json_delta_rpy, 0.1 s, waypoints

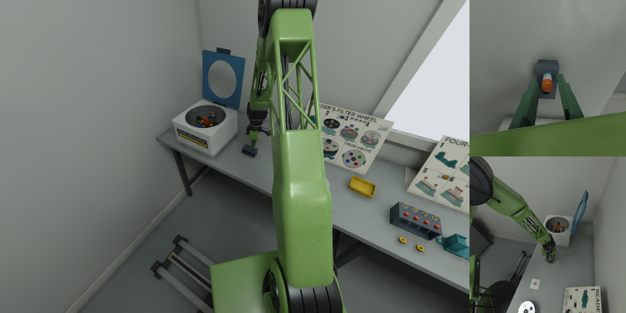R 763 -90 65, 0 0 -100, -91 41 0, 33. Base. Head -12 46. Camera 18 178 794, 68 -14 -72, -21 -98 0

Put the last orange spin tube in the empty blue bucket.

{"arm": {"position": {"x": 0.3, "y": -0.1, "z": -0.1}, "rotation": {"roll": -0.3, "pitch": -0.3, "yaw": 0.8}, "grip": 0.09}, "base": {"forward": 0.0, "left": 0.2, "turn_left": 0.0}, "head": {"pan": 0.2, "tilt": -0.1}}
